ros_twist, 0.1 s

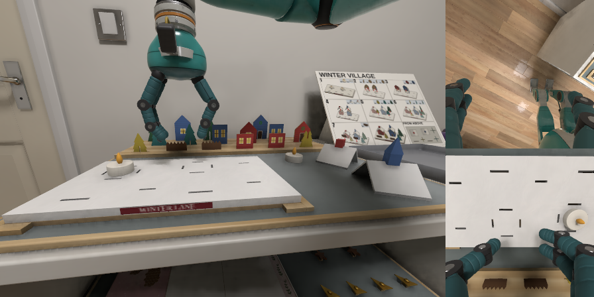R 431 -145 91, 1 1 -100, 42 91 1, 51, tips 0 -35 145, 12 34 147, -12 34 147. L 423 303 211, 0 0 -100, 0 -100 0, 126, tips 0 75 145, 12 -74 147, -12 -74 147. Base. Head -34 14. Camera 169 -53 126, 80 -55 -25, -57 -82 0

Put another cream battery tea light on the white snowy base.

right_twist: {linear: {x: -0.077, y: -0.263, z: -0.025}, angular: {x: -0.02, y: 0.00, z: 0.15}}
right_gripper: {position: 0.052}
right_thumb: {thumb_x: 0.000, thumb_y: 0.000, thumb_z: 0.000}
right_index: {index_x: 0.000, index_y: 0.000, index_z: 0.000}
right_middle: {middle_x: 0.000, middle_y: 0.000, middle_z: 0.000}
left_twist: {linear: {x: 0.000, y: 0.000, z: 0.000}, angular: {x: 0.00, y: 0.00, z: 0.00}}
left_gripper: {position: 0.126}
left_thumb: {thumb_x: 0.000, thumb_y: 0.000, thumb_z: 0.000}
left_index: {index_x: 0.000, index_y: 0.000, index_z: 0.000}
left_middle: {middle_x: 0.000, middle_y: 0.000, middle_z: 0.000}
cmd_vel: {linear: {x: 0.000, y: 0.000}, angular: {z: 0.00}}
head: {pan: 0.00, tilt: 0.00}
